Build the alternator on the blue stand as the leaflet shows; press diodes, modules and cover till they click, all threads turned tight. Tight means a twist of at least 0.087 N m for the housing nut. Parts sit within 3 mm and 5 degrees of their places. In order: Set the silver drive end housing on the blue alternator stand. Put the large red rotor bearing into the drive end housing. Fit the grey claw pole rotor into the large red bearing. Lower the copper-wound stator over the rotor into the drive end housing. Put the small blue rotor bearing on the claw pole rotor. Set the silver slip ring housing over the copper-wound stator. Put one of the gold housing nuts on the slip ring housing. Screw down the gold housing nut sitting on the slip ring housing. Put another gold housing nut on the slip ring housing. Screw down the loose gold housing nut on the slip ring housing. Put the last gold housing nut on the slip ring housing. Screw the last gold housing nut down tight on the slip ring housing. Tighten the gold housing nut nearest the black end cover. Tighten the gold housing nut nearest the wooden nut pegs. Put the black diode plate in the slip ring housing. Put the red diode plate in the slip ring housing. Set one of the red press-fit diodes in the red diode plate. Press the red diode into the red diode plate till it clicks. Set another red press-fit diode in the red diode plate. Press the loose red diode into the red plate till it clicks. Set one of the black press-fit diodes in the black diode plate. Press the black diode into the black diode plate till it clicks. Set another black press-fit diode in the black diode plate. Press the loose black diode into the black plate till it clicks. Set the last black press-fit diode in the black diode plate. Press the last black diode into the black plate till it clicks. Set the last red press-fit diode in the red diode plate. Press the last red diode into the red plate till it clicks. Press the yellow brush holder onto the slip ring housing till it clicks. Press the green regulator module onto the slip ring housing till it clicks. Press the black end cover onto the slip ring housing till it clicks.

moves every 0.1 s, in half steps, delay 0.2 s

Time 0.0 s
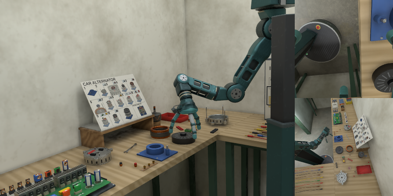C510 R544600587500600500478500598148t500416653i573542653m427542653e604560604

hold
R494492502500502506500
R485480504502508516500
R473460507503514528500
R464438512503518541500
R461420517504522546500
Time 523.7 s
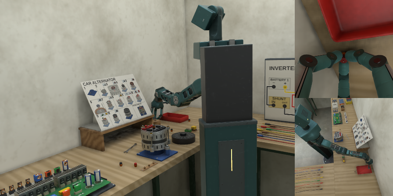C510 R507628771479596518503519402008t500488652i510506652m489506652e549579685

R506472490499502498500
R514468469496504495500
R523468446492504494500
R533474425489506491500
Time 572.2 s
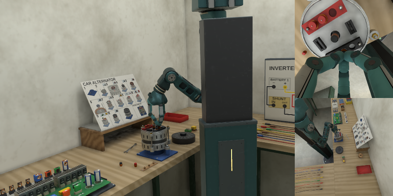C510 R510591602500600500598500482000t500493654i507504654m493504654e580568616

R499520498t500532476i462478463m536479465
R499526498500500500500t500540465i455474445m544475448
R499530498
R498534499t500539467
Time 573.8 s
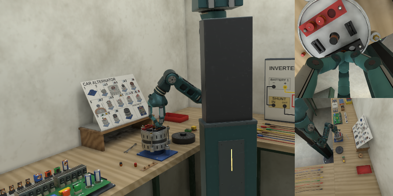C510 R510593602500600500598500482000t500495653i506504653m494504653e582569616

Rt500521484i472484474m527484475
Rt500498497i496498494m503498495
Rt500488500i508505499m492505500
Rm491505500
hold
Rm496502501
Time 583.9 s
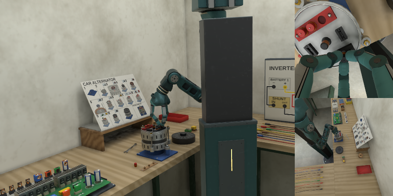C510 R513593606499600498598500482008t500489652i511506652m489506652e586568618

R500510500
R500508500
hold
hold
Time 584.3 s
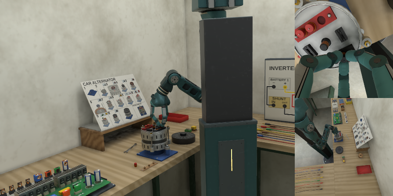C510 R513594606499600498598500482008t500489652i511506652m489506652e587568618

Rt500504499i495497498m505497498
R500500500t500499500i499500500m501500500
Ri501500500m499500500
Rt500498500i501501500m499501500
Rt500498499i502501499m498501499
Rt500497500i503501500m498501500
Rm497501500
Rt500498500m498501500
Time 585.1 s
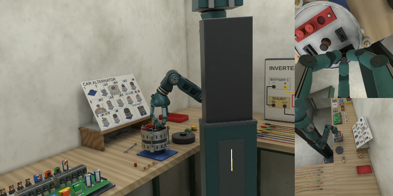C510 R513594606499600498598500482013t500486652i512507652m487507652e587568618

Rt500498500
hold
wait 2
R500494500
R500484500
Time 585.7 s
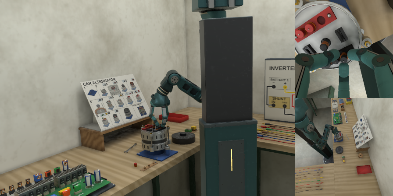C510 R513594606499600498598500482018t500483653i514508652m485509652e587568618

R500476500
R500474500
R500480500
R500490500
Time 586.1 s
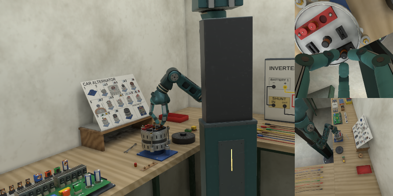C510 R513590606499600498598501482018t500483653i514508652m485509652e584568617

hold
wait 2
R500502500t500505500i496498500m504498500
hold
R499504498502500499500t500505500i496497500m504498500
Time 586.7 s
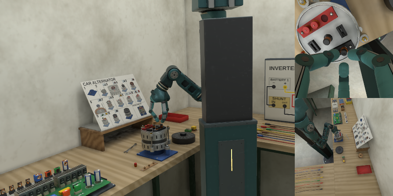C510 R513589606499600498598500482018t500483653i514508652m485509652e584568617

R499504498t500505500i495497500m504497500
R500504500502500499500t500505500m504498500
R500504500t500505500i495497500m504497500
R500506500t500505500i495497500m505497500
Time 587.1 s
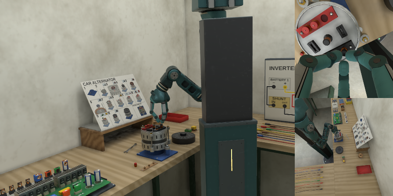C510 R513589605500600499598500482006t500489653i509505653m489506653e584568617

R500510500t500504500m505497500
R502510499t500504498i496498497m504498498
R502510499t500506497i493496496m506496496
R500512500
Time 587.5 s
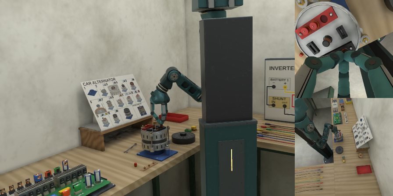C510 R513591605500600500598500482000t500492654i507504654m492504654e585568617

R500516500t500520488i475486482m523486483
R501520498t500533476i461477462m538478463
R499524498t500539466i455474446m544475448
R498528499t500538467
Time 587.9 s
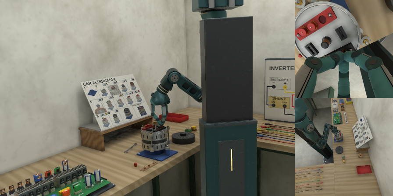C510 R513593605499600500598501482000t500494652i507504653m493504653e586568618

R499530498
hold
Ri455474447
R494502500500500500500
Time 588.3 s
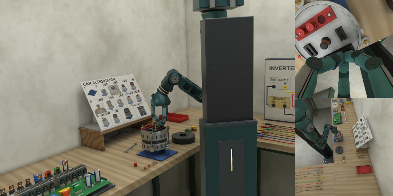C510 R513593605498600500598502482000t500495652i507504653m493504653e586568618

hold
hold
hold
hold
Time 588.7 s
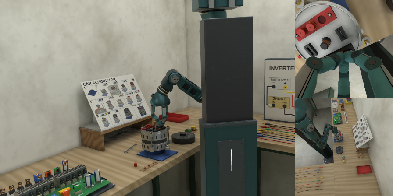C510 R513593605499600500598501482000t500495652i507504653m493504653e586569618

Rt500537468i456474447m543475449
Rt500528478i464479464m535480465
Rt500506493i486492488m513492489
Rt500490500i506503499m494503499
Rt500488501i509505500m491505500
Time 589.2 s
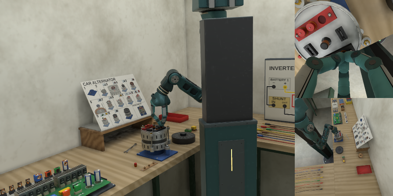C510 R513593605499600500598501482000t500495652i507504653m493504653e586568618

Ri510506501m490506501
R498500501500500500500i507504501m494504501
Ri502501500
hold
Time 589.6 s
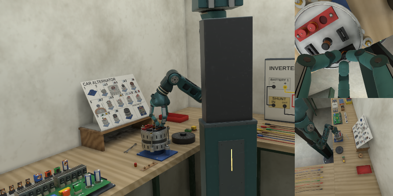C510 R512594605498600500598502482017t500484653i515508652m485508652e586568618

Rm501500500
R500498500
R500488500
R500478500499500498500
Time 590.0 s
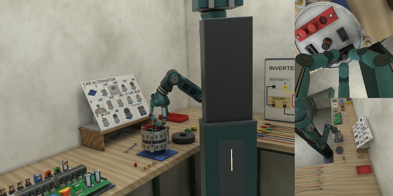C510 R513594605498600500598502482019t500483653i515509652m485509652e586568618

R500476500
R500480500
R500488500
hold
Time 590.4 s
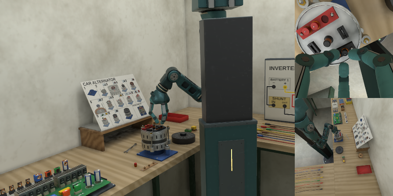C510 R513589605499600500598501482018t500483653i515509652m485509652e583568617

hold
R485502481500502500500t500498500i501501500m498501500
R465504462500504500500
R442512439501506498500
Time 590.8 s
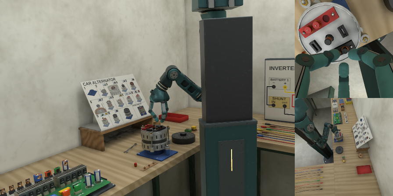C510 R512588605499600500598501482018t500483653i515509652m485509652e581568616

R427520422501508498500
R421526416500508500500
R421536416498508501500
R427548420498508501500
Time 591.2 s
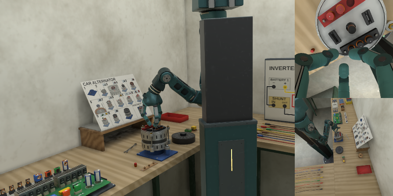C510 R499592591501600501597499477022t500481653i516509652m483510652e566566609

R433562427501506502500
R447576442501504502500
R461584457499504502500
R477572477
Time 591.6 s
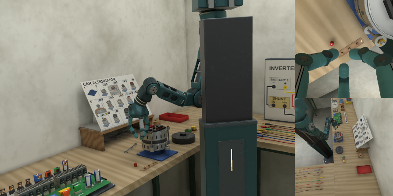C510 R484603574501600501596499472022t500481653i516509652m483510652e554562600

R492552492
R500528500
hold
hold
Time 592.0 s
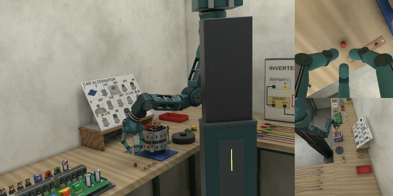C510 R480617569501600500596499470022t500481653i516509652m483510652e553561598

hold
R498520501
R498540499
R498542499
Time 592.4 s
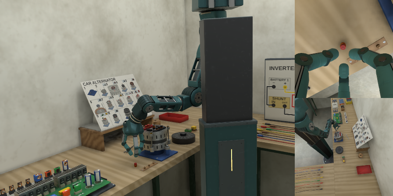C510 R480618569500600500596500470022t500481653i516509652m483510652e553561598

R498536501
R500530500
R500524500
R500514500
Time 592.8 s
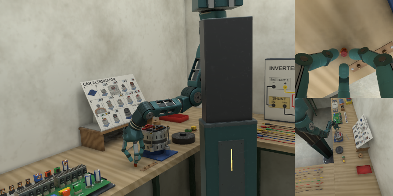C510 R479627569500600500596500470022t500481653i516509652m483510652e552560598

hold
hold
Rt500503500i498499500m502499500
Rt500506500i496498500m504498500
hold
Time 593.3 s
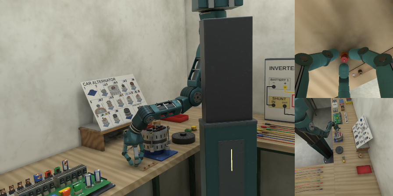C510 R479629569500600500596500470021t500481653i516509652m483510652e552560598

Rt500506500i496498500m504498500
Rt500506500i496498500m504498500
Rt500506500i496498500m504498500
Rt500502499i499499499m501500499
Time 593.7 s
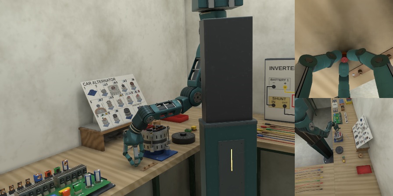C510 R479629569500600500596500470011t500488653i512507653m487507652e552560598

Rt500505496i494496496m506497496
Rt500509494i489493493m511494493
Rt500511494i486492492m514492492
hold
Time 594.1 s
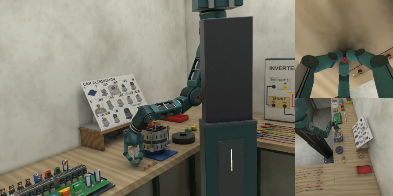C510 R479629569500600500596500470008t500490652i511507652m488507652e552560598

hold
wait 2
R500496500
R500492500
R500490500
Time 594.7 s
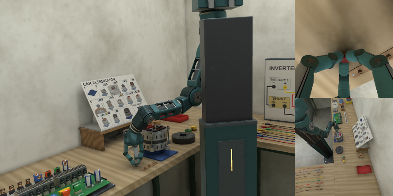C510 R479629569500600500596500470007t500490652i511506652m489506651e552560598

R500486500
R501476502
R501464502
R504444505
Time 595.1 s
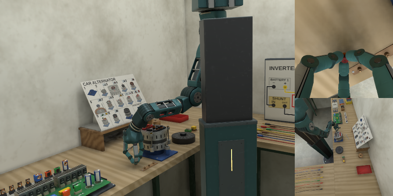C510 R479625569500600500596500471007t500490652i511506652m489506651e552561598

R506424513
R511408526
R517400541
R524404558
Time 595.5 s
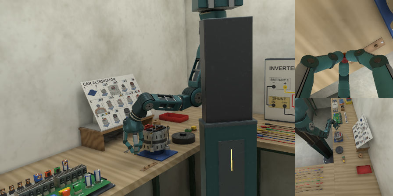C510 R480610572500600500595500470007t500490652i511506652m489506651e554562600

R530416571
R537432583499498498500
R540446593
R542462601501498498500
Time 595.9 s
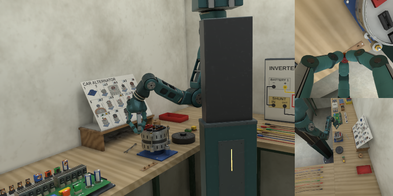C510 R487591587500600499596500471007t500490652i511506652m489506651e558564606

R544480602
R543502598502498499500
R538520587
R526530559
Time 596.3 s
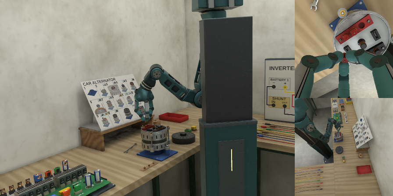C510 R496586609500600500596500472007t500490652i511506652m489506651e566567614

R512532530
R503520510
R500508500
hold
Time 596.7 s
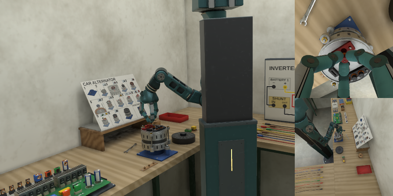C510 R500592617500600500596500473007t500490652i511506652m489506651e573568616

R500500500i486493492m513494493
hold
R499504502
R496510501502498499500
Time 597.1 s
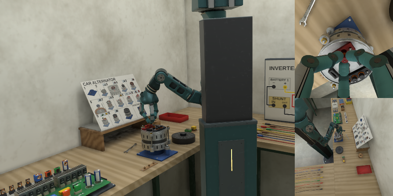C510 R500592617500600500596500472007t500490652i511506652m489506651e573568616

R498512501
R500510500
hold
R500502500
